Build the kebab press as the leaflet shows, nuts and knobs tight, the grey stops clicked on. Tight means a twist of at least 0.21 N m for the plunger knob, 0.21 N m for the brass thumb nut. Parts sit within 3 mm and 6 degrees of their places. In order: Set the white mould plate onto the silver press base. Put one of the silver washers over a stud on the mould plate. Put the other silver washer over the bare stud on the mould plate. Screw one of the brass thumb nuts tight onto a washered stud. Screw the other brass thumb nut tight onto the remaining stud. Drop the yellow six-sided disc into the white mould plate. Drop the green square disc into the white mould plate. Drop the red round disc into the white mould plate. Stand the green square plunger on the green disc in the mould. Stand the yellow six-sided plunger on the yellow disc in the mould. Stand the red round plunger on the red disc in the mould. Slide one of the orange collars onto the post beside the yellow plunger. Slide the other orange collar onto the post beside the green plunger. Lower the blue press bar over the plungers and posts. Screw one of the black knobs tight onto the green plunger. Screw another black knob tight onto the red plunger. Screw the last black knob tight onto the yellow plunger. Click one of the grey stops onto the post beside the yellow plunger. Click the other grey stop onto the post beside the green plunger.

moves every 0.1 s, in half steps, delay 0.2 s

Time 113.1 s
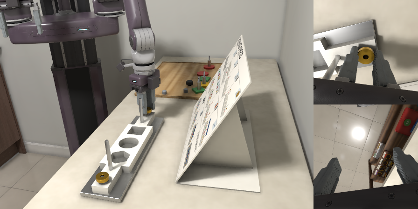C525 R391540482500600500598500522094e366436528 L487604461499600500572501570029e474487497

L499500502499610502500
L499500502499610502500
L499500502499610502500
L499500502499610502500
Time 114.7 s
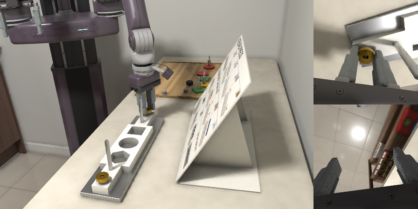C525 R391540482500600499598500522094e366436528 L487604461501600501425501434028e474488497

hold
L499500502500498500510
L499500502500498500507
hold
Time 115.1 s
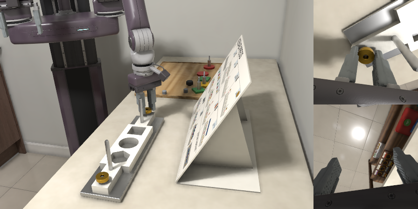C525 R391540482500600500598500522094e366436528 L487604461501600501418501443028e474488497

L499500502500500500500
L499498502500492500500
L499498502500454500500
L499498502500414500500
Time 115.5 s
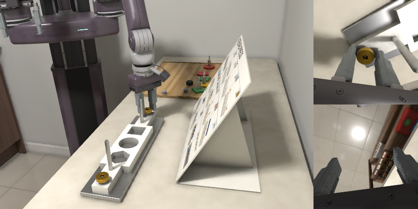C525 R391540482500600500598500522094e366436528 L487604461501600501418501443035e474488497

L497498503500392500500
L499498502500388500500
L499498502500386500500
L500498503501386498500
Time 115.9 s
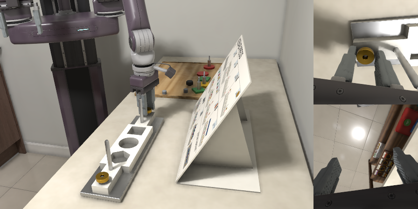C525 R391540482500600500598500522094e366436528 L487604461500600501457501410035e474488497

L499496502501386498500
L499496502500386500500
L499498502498386499500
L499498502500388500500
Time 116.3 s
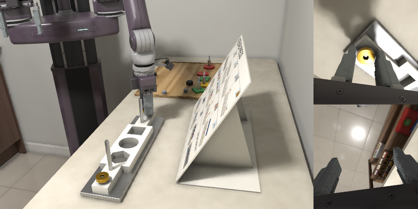C525 R391540482500600500598500522094e366436528 L487604461499600501537501407035e474488497

L499498502500388500500
L499498502501386498500
L499498502501386498500
L499498502500388500500
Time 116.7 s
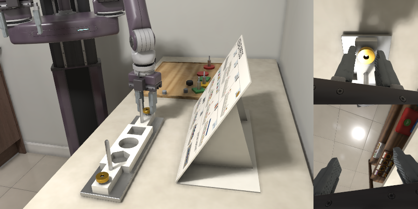C525 R391540482500600500598500522094e366436528 L487604461499600500593501464035e474488497

L499498502500388500500
L499498502500388500500
L500498500498386499500
Re501502498 L502498501498386499500e502496494
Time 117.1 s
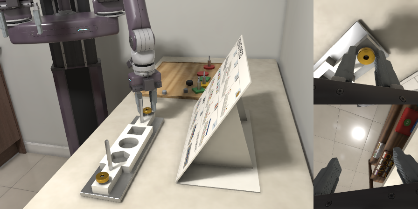C525 R391540482500600500598500522094e366436528 L487604461499600500590501544035e474488497

L499498502500388500500
L497498503500386500500
L499496502500386500500
L500496503500388500500
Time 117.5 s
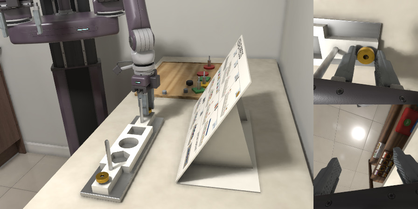C525 R391540482500600500598500522094e366437528 L487604461500600499529501596035e474487496

L500498503500388500500
L499498502501386498500
L499498502501386498500
L499498502498388499500
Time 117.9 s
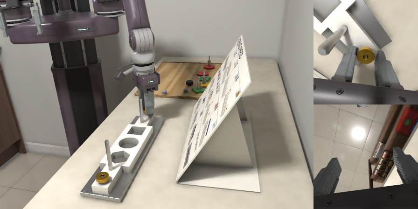C525 R391540482500600500598500522094e366437528 L487604461500600500449500586035e474487497

L499498502498388499500
L499498502500394500500
L499498502500432500500
L500498503500474500500
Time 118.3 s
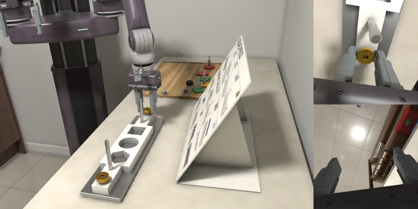C525 R391540482500600500598500522094e366437528 L487604461501600500402501521035e474487497

hold
L499498502500500500465
hold
hold
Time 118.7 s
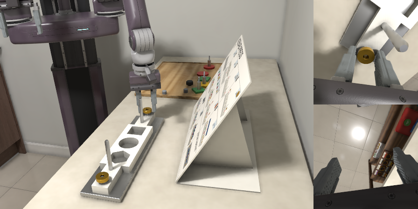C525 R391540482500600500598500522094e366437528 L487604461500600500400500491035e474488497

hold
L499498502500508500500
L499500502500546500500
L499500502500588500500
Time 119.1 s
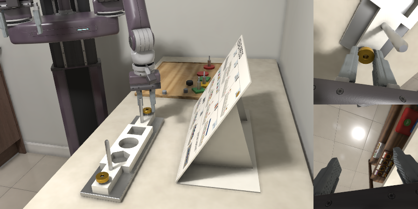C525 R391540482500600500598500522094e366437528 L487604461500600500400500491028e474488497

L499500502500610500500
L499500502500612500500
L499500502500612500500
L499500502499612502500
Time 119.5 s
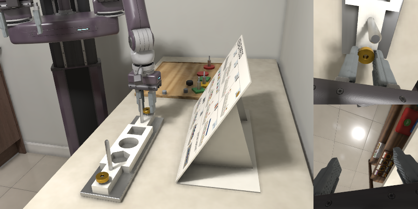C525 R391540482500600499598500522094e366437528 L487604461501600500409501542028e474488497

L499500502499614502500
L499500502500614500500
L499500502500612500500
L499500502500614500500
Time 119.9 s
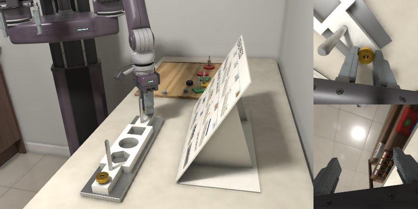C525 R391540482500600500598500522094e366437528 L487604461500600499469501595028e474488497

L499500502500614500500
L499500502500612500500
L499500502500612500500
L499500502500614500500
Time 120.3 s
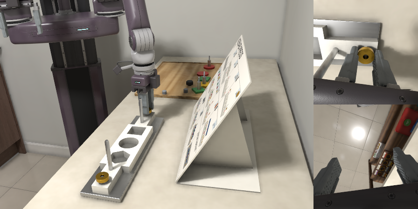C525 R391540482500600500598500522094e366437528 L487604461500600499549501587028e474488497

L499500502500614500500
L499500502502612501500
L499500502502612501500
L499500502499614502500
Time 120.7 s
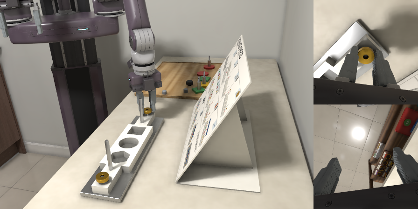C525 R391540482500600500598500522094e366437528 L487604461500600499597500524028e474488497

L499500502499614502500
L499500502499614502500
L499500502500614500500
L499500502500614500500
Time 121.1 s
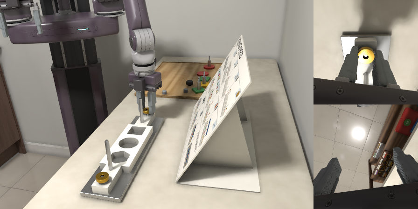C525 R391540482500600499598500522094e366437528 L487604461499600500584500445028e474488497

L499500502500612500500
L499500502500612500500
L499500502500614500500
L499500502502614501500
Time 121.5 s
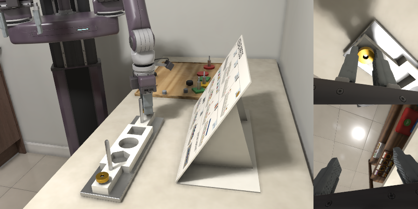C525 R391540482500600500598500522094e366437528 L487604461500600500517501401028e474488497

L499500502502612501500
L499500502500606500500
L499500502500568500500
L499500502500526500500
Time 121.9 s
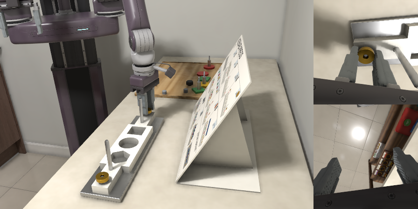C525 R391540482500600499598500522094e366437528 L487604461500600501439501421028e474488497

hold
hold
L499500502500500500510
L499500502500500500507
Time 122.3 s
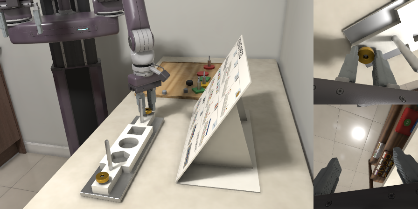C525 R391540482500600500598500522094e366437528 L487604461501600501418501443028e474488497

hold
hold
L499498502500474500500
L499498502500430500500
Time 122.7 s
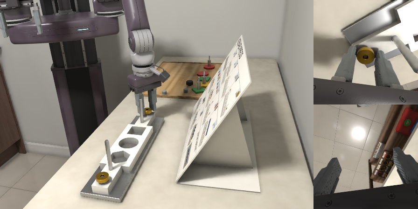C525 R391540482500600500598500522094e366437528 L487604461501600501418501443035e474489497

L500498503500400500500
L500496503498388499500
L499496502498386499500
L497498500500386500500
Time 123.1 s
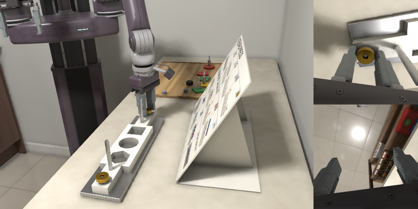C525 R391540482500600499598500522094e366437528 L487604461500600501448501414035e474489497

Re501502498 L499498502500388500500e504498493
L499498502501388498500
L499498502501386498500
L499498502500386500500
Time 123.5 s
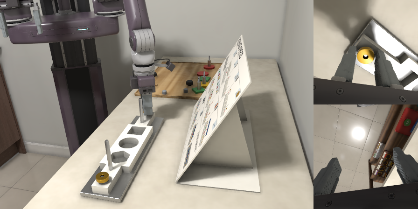C525 R391540482500600500598500522094e366437528 L487604461499600500528500404035e474488497

L499498502500388500500
L499498502500388500500
L499498502500386500500
L499498502500386500500
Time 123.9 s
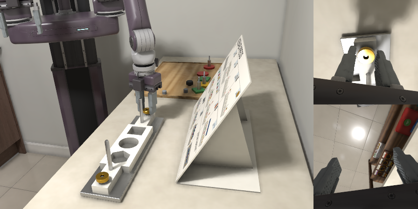C525 R391540482500600500598500522094e366437528 L487604461499600500589501455035e475488496

L499498502500386500500
L499498502501388498500
L500498503501388498500
L500498503500388500500
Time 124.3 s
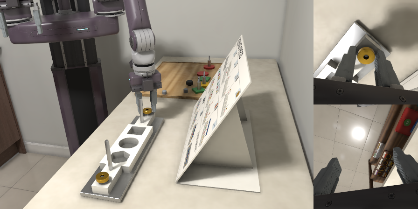C525 R391540482500600500598500522094e366437528 L487604461499600499594501535035e475488496

L499498502498386499500
L499498502498386499500
L499498502500386500500
L499498502500388500500
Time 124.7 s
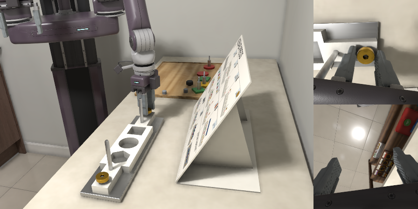C525 R391540482500600500598500522094e366437528 L487604461500600499538501592035e474488497

L499498502500388500500
L499498502500388500500
L500496503500386500500
L500498503501386498500
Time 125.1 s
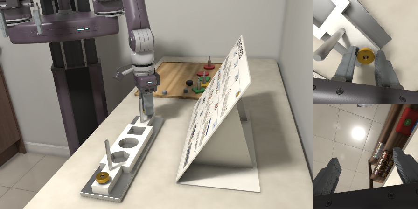C525 R391540482500600500598500522094e366437528 L487604461500600500458501591035e474488496

L499498502500388497500
L497498500500388497500
L499496502500412500500
L500498500500454500500
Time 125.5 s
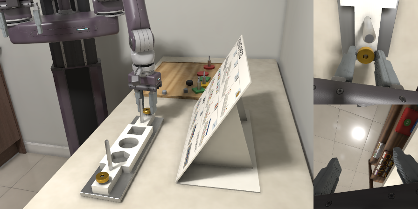C525 R391540482500600500598500522094e366437528 L487604461501600501405501531035e474488496

hold
L499498502
L497498503500500500465
hold
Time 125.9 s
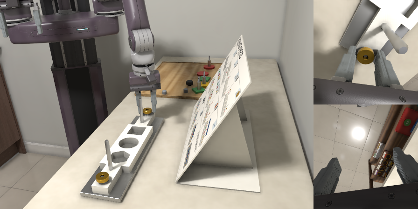C525 R391540482500600500598500522094e366437528 L487604461501600501400501491035e474488496

hold
L499498502
L499498502500526500500
L499500502500570500500
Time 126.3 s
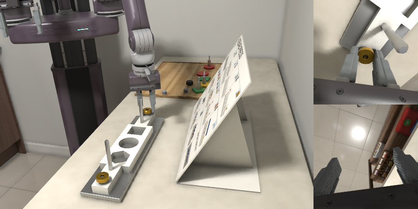C525 R391540482500600500598500522094e366437528 L487604461501600501400501491028e474488496

L499500502499600502500
L499500502499610502500
L499500502500612500500
L499500502500614500500
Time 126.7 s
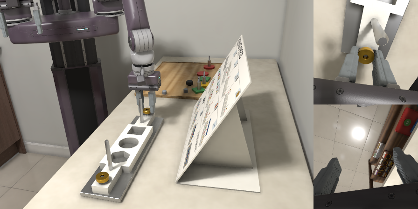C525 R391540482500600499598500522094e366437528 L487604461501600500405501533028e474488497

L499500502499614502500
L499500502499612502500
L499500502500614500500
L499500502500614500500
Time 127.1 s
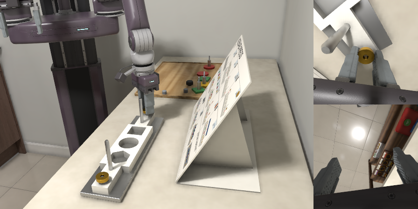C525 R391540482500600500598500522094e366437528 L487604461501600499459501591028e474488497

L499500502500612500500
L499500502500612500500
L499500502500614500500
L499500502500614500500
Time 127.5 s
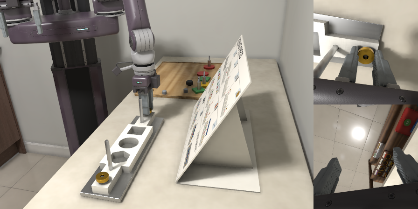C525 R391540482500600500598500522094e366437528 L487604461500600499539501592028e474488497

L499500502500614500500
L499500502500614500500
L499500502500614500500
L499500502500612500500
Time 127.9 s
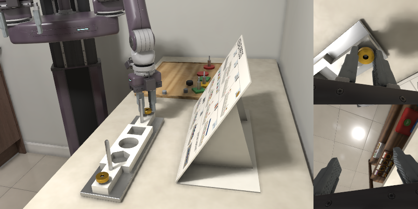C525 R391540482500600500598500522094e366437528 L487604461500600499594501534028e474488497

L499500502500612500500
L499500502502614501500
L499500502502614501500
L499500502499614502500
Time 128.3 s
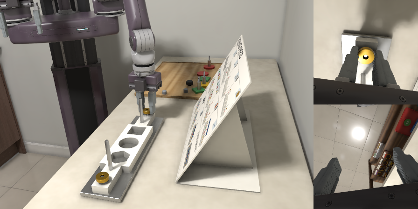C525 R391540482500600500598500522094e366437528 L487604461500600500589500454028e474488497

L499500502499612502500
L499500502500612500500
L499500502500614500500
L499500502500614500500
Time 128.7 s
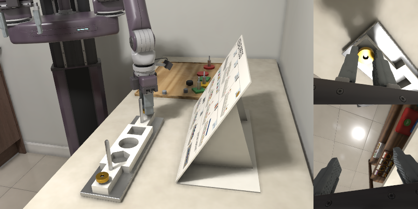C525 R391540482500600499598500522094e366437528 L487604461499600500527500404028e474489497

Re501502498 L499500502500614500500e501498493
L499500502500612500500
L499500502500588500500
L499500502500546500500
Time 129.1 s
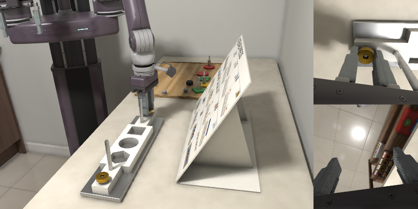C525 R391540482500600500598500522094e366437528 L487604461500600501447501415028e474488496

hold
hold
hold
L499500502500498500510
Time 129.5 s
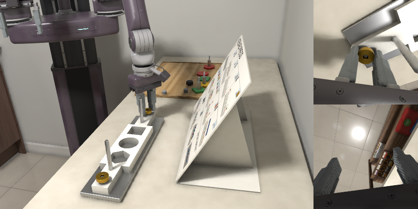C525 R391540482500600500598500522094e366437528 L487604461501600500418501443028e474488496

L499500502500498500507
hold
hold
L500496503500476500500
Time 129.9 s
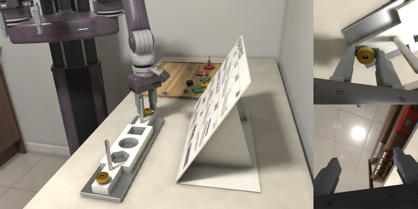C525 R391540482500600500598500522094e366437528 L487605461500600501418501443035e474488496

L500496503500432500500
L499498502500400500500
L499498502500388500500
L499498502501386498500
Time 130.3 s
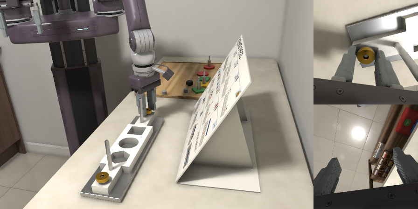C525 R391540482500600499598500522094e366437528 L487604461500600501440501420035e474488496

L499498502501386498500
L499498502500386500500
L499498502500386500500
L499498502500388500500
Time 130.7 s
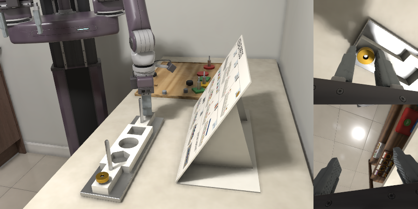C525 R391540482500600500598500522094e366437528 L487605461500600501518501402035e474488496

L499498502501388498500
L499498502501386498500
L499498502500386500500
L499498502498388499500
